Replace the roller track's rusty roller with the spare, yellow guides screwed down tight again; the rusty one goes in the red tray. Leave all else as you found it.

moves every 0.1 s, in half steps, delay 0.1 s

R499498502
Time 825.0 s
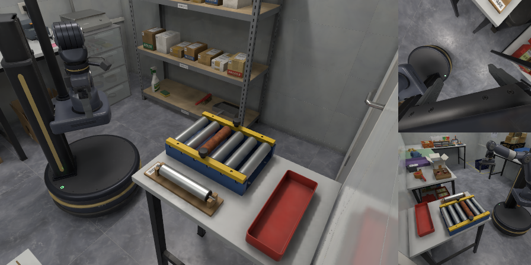C537 R412618432500600501536501407110e375580504

R499496502
R499488502e500488500
R499476502e500474500
R499464502e500462500
R502456501e501462498
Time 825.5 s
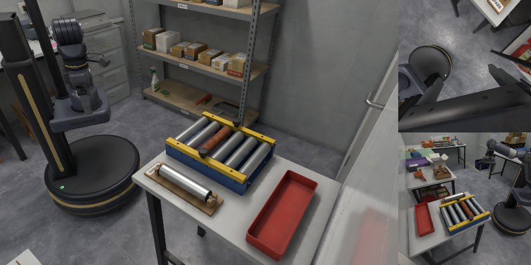C537 R412613432500600501536501407110e375575504

R502446501e502460496
R499448502e501458498
R499452502e500458500
R499456502e500458500
R499456502e500458500
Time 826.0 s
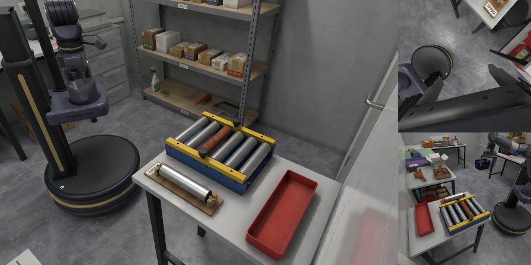C537 R412600432500600501536501407110e375564503

R499456502e500458500
R499460502e499458502
R501458503e499458502
R501458503e500458500
R499458502e500458500
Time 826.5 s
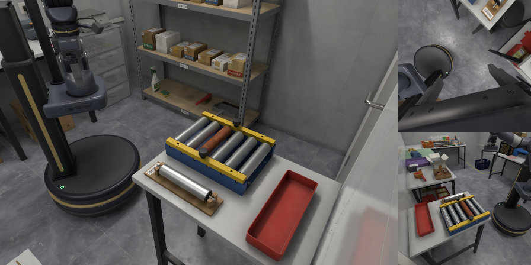C537 R412588432500600501536501407110e375553503

R499460502e500458500
R499458502e500458500
R501458503e500458500
R499456502e500458500
R499456502e500458500
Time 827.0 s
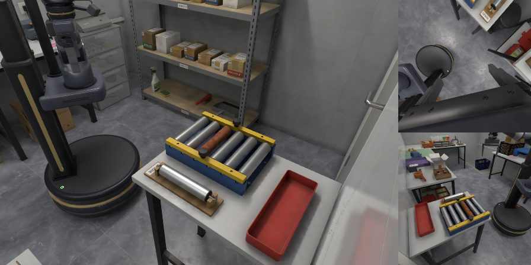C537 R412578432500600501536501407110e375544504

R499464502e499458502
R501474503e497456505
R501484503e498472504
hold
hold
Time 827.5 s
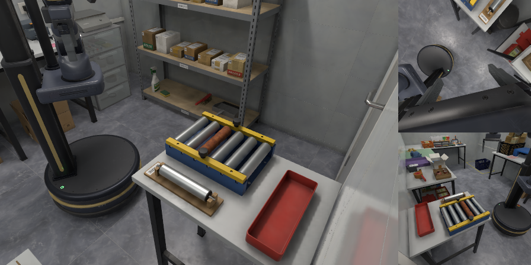C537 R412571432500600501536501407110e375533504

hold
hold
R499498502
R502500505500504500460
R508504515500510500460
R521510530500522500460
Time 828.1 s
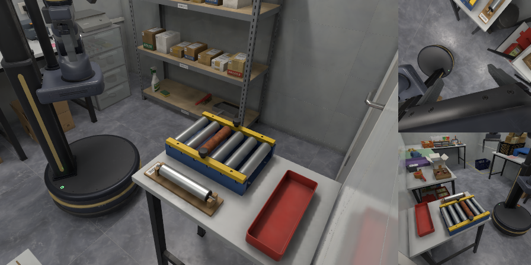C537 R413572432500600501534501406103e375533504

R533516547500540500460
R542522559498558499460
R546524565498574499500
R547526568501586498500
R548526566501592498500
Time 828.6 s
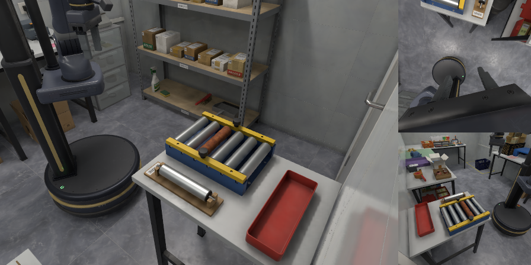C537 R423577446500600500484500401058e375527514

R545524562501592498500
R542522559501592498500
R541522558500592500500
R541524558500590500500
R544524560501592498500
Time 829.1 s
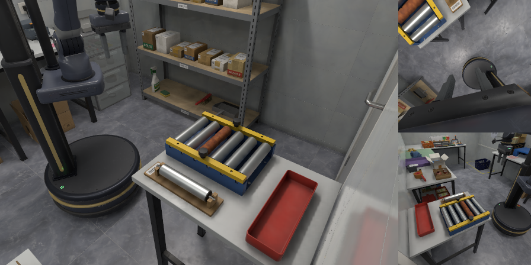C537 R436585464500600500411500455050e377523525

R542524561501592498500
R545526562501592498500
R548526566501592498500
R546524565501580498500
R544526564501570498500
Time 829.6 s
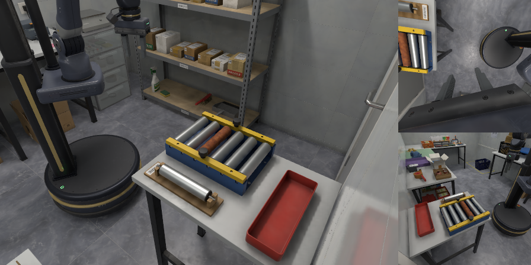C537 R448592481500600500406500535050e381522531

R535520551500550500500
R523514534500530500500
R514506518501516498500
R504502506
hold
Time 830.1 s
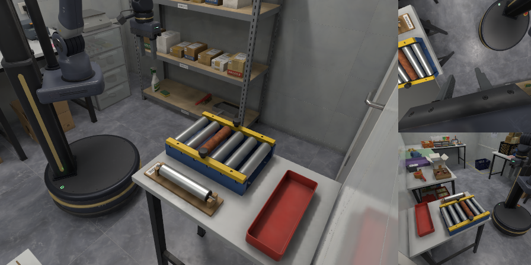C537 R454596489500600500419500559050e383523534

hold
R499498502
hold
hold
hold
R499498502
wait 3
B501498500
B504493500
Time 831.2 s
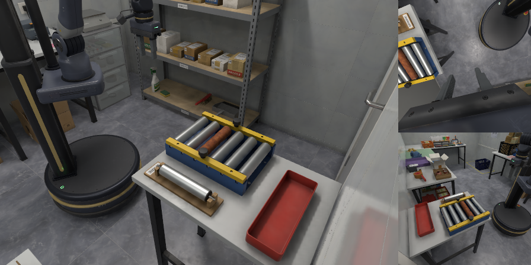C537 R454596490500600500419500558050e383523534

B509484500
B513476500
B517468500
B521461500
R501500498 B525454500
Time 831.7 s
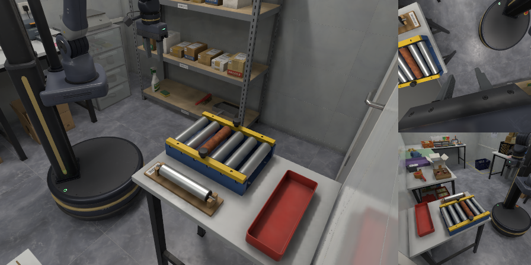C537 R464595481500600500419501558050e396522524

B528450500
B531445500
B531443499
B533440499
B533440500
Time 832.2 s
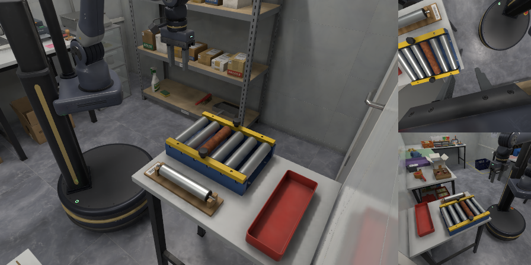C537 R491596460500600500419500559050e422523502

B534439500
B532441500
B530444500
R497498501500500500500 B529446500
R500500500 B526453500
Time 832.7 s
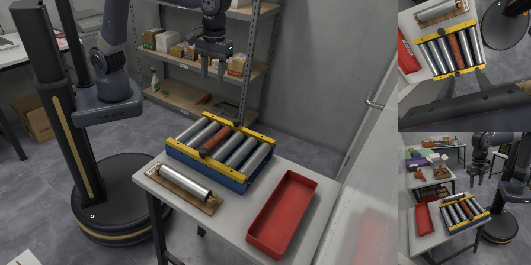C537 R517596440500600500419500559050e445522484

B524457500
B520465500
B516471499
B512479499
B507487500
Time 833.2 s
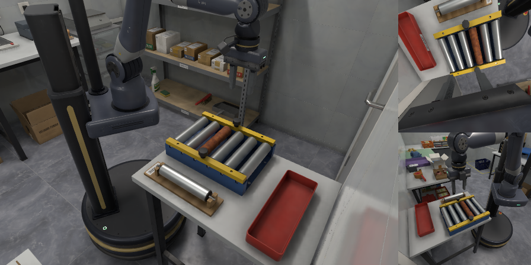C537 R537596423500600500419500559050e467523467

hold
hold
hold
hold
R499500502500502500500
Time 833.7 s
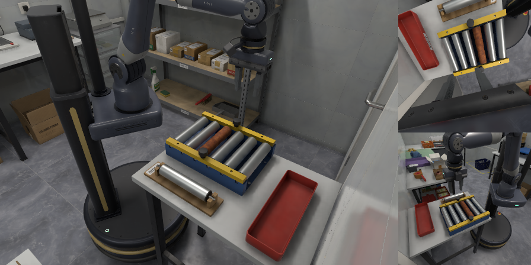C537 R539596422500600500419500559050e468523466

R498496513500508500500
R499494529500518500500
R499492548500536500500
R500492564500556500500
R499508575501574498500
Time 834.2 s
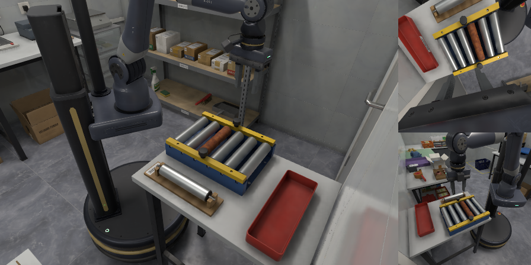C537 R539594430500600500433500574050e465520471

R500534578501584498500
R500570569503580499500
R499598551503566499500
R499612533500548500500
R500618522500534500500
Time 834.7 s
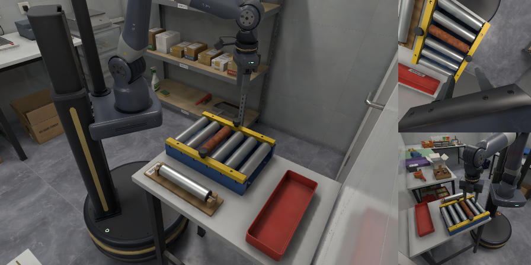C537 R539611447500600500493500600050e467520475

R499612511500522500500
R500600504501514498500
R499582502501508498500
R500562500
R500544500
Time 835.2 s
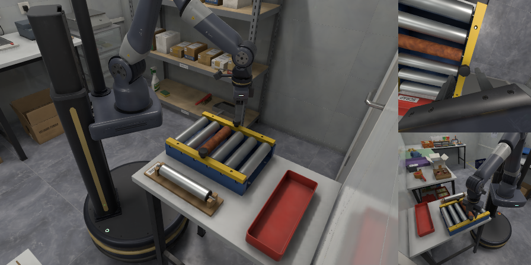C537 R538638449500600500509500600050e478526472

R500532500500500500500
R497516501
hold
R500498500
hold
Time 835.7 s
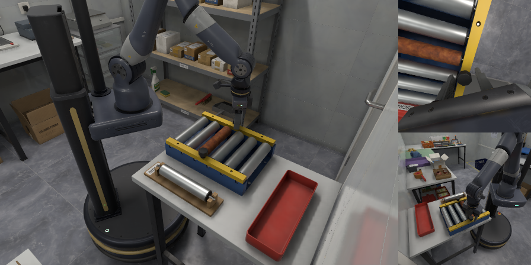C537 R538644449500600500509500600050e480528471

R500500500500500500491
hold
R501498498500500500460
R501498498500500500460
hold
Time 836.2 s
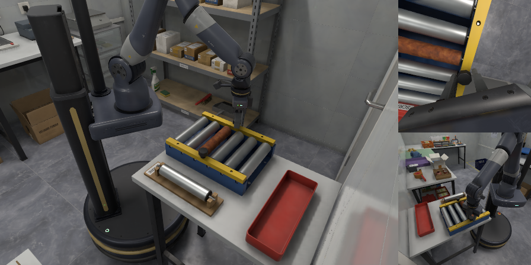C537 R539644449500600500509500600031e480528471

hold
R500500500500494500500
R500500500500456500500
R500498500498412499500
R500498500498392499500
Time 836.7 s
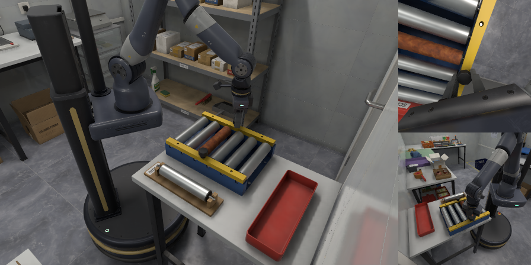C537 R539644449500600500496500600030e480528471

R500498500498392499500
R500498500498390499500
R500498500498390499500
R501498498498390499500
R501498498498392499500
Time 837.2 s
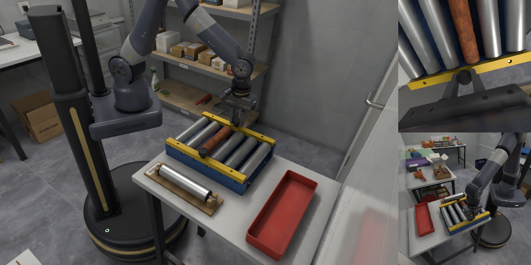C537 R539644449500600501413499549030e480528470

R501498498498390499500
R501498498498390499500
R501498498498390499500
R501498498498390499500
R501498498498388499500
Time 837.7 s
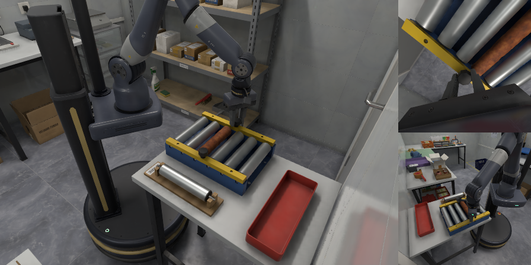C537 R539644449499600501413500451030e480528470

R501496498498390499500
R501496498499388497500
R501496498499390497500
R503496499498390499500
R503496499498390499500
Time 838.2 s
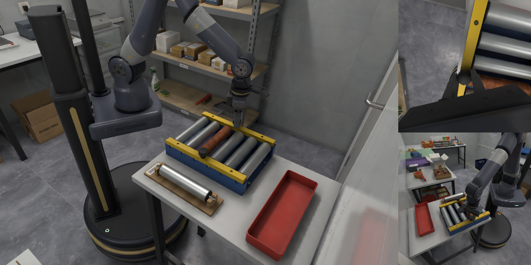C537 R539644449499600501508501400030e480528470

R503496499498390499500
R502496501498388499500
R502496501498390499500
R502496501499390497500
R502496501499390497500
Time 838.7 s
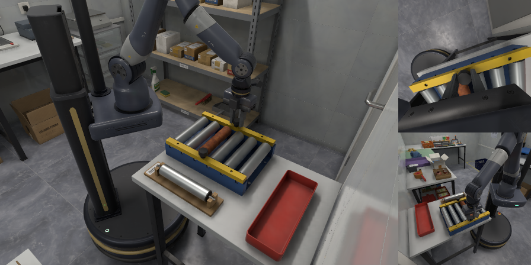C537 R539644449499600501589501455030e480528470

R500496500499392497500
R500496500499388497500
R500496500499388497500
R500494500499388497500
R500494500499398497500
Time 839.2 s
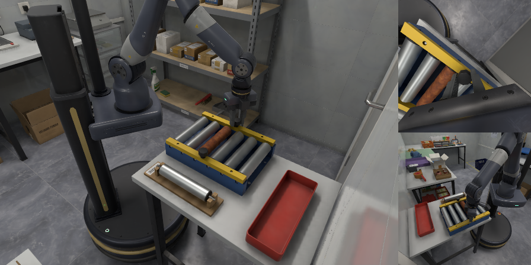C537 R539644449499600500589500545030e480528471

R500494500499436497500
R500494500499476497500
hold
R500496500500500500500
hold
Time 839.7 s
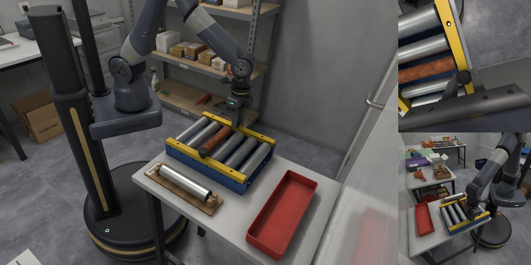C537 R539644449500600500558500582030e480528471

hold
R500500500
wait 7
R500500500500500500511
hold
hold
R497500501
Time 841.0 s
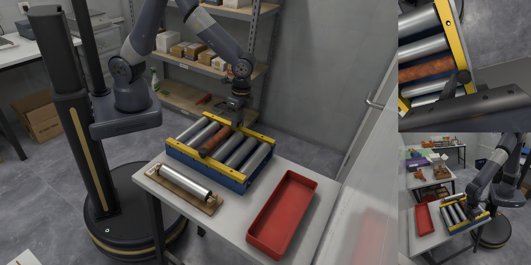C537 R539644449500600500558500582041e480528471

hold
R497498501500530500500
R497496501501574498500
R500496500501600498500
R500498500500608500500
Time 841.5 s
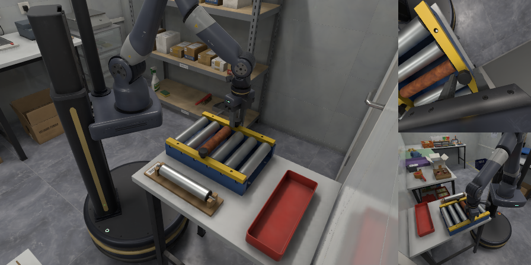C537 R539643449501600500588499547041e480528471

R500500500502610501500
R498500499502612501500
R498498499500612500500
R499498502500610500500
R499500502501608498500
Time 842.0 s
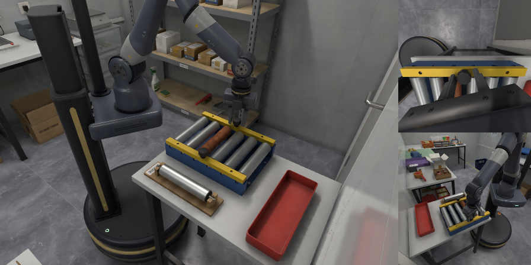C537 R539643449500600500586500449041e480528471

R498500499501610498500
R498500499500610500500
R500500500502610501500
R499500502503612499500
R498500499501612498500
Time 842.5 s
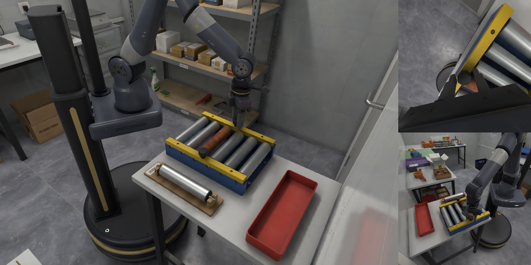C537 R539644449500600500500500400041e480528471

R500498500500610500500
R500498500500608500500
R499500502501612498500
R497500501501610498500
R498500499502608501500
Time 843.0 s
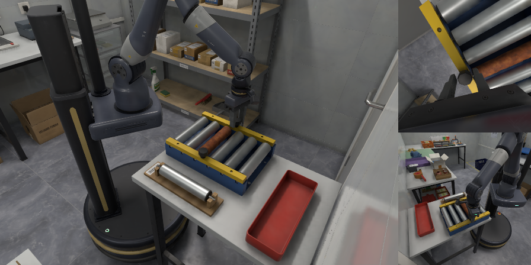C537 R539644449500600500415500448041e480528471

R500500500502612501500
R500500500501610498500
R499500502501610498500
R497498501500580500500
R500498500500538500500
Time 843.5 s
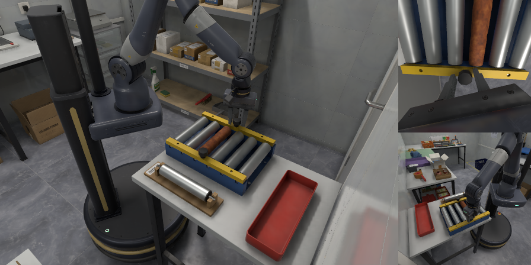C537 R539644449500600500408500540041e480528471

R500498500
R498500499500500500460
hold
hold
hold
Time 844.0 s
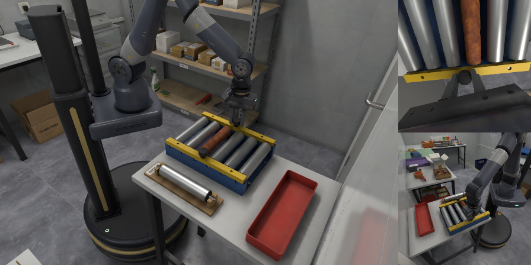C537 R539644449500600500410500544030e480528471

hold
R500500500500470500500
R500498500500426500500
R500498500498400499500
R500498500498390499500
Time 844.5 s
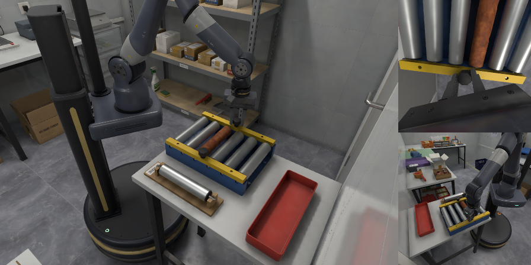C537 R539644449500600500400500509030e480528471

R500498500498390499500
R500498500500390500500
R500498500500388500500
R500498500498388499500
R500498500498390499500
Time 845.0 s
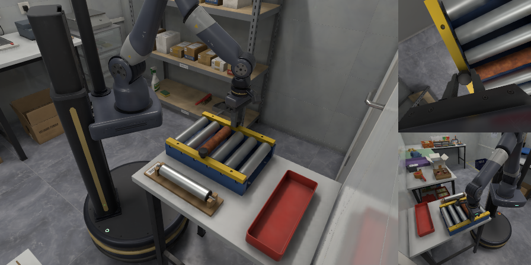C537 R539644449500600501440500420030e480528471

R500498500498388499500
R500498500497388501500
R500496500497390501500
R500496500498388499500
R500496500498390499500
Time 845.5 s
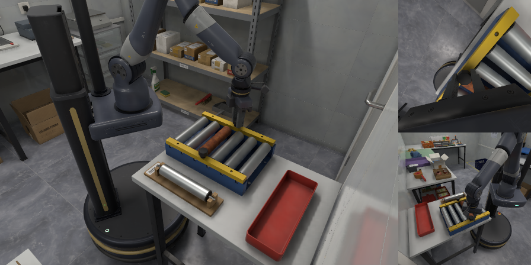C537 R539644449500600501539501408030e480528470

R500496500496388498500
R500496500496392498500
R500496500496392498500
R500496500496388498500
R500496500499388497500
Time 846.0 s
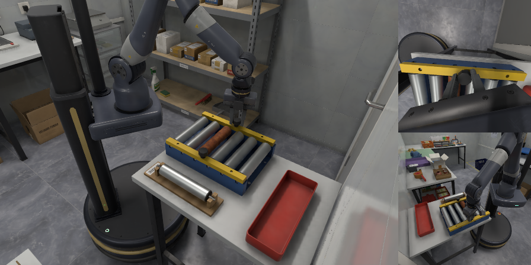C537 R539643449499600500600501496030e480528471

R500496500499390497500
R500496500499390497500
R500494500499390497500
R500494500501418498500
R500494500501462498500
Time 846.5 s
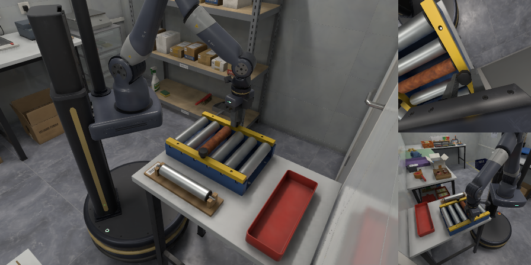C537 R539643449499600500565500576030e480528471

hold
hold
R498498499500500500500
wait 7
R498500499500500500511
hold
hold
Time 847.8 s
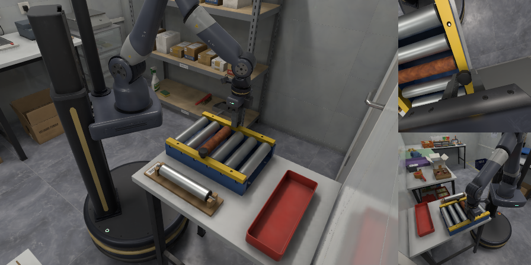C537 R539643449499600500558500582036e480528471

R499498502
R499498502500502500500
R500498500501534498500
R500496500501578498500
R500496500501602498500
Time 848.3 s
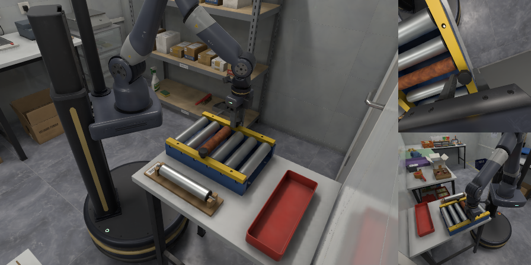C537 R539643449500600500578500563041e480528471

R499498502500610500500
R499500502500610500500
R500500500500612500500
R498500499503612499500
R498500499503610499500
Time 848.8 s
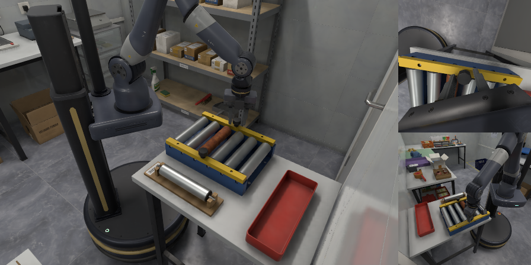C537 R539643449500600500594500466041e480528471

R500500500500612500500
R499500502500610500500
R499500502500610500500
R498498499501610498500
R500498500501612498500
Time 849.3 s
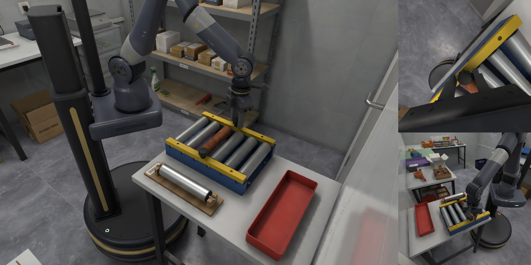C537 R539643449500600500519500402041e480528471

R500500500503610499500
R500500500502610501500
R498500499502610501500
R497500501501610498500
R497500501501608498500
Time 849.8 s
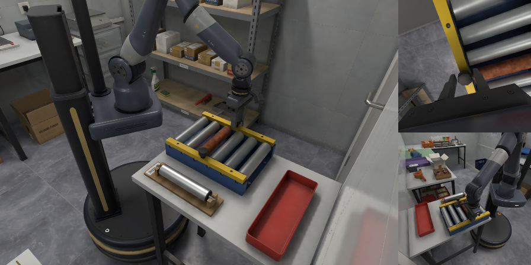C537 R539643449500600500425500433041e480528471

R499498502500610500500
R500498500502612501500
R500500500501610498500
R498500499501610498500
R499500502500576500500
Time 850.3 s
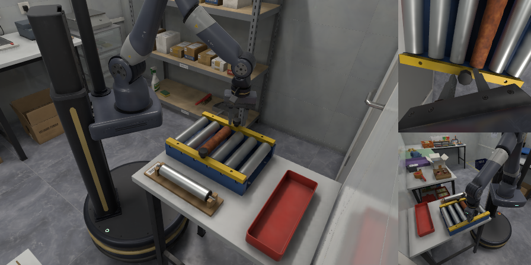C537 R539644449500600500404500529041e480528471

R500500500500534500500
R500498500500508500500
R498498499500502500460
hold
R497500501500498500500
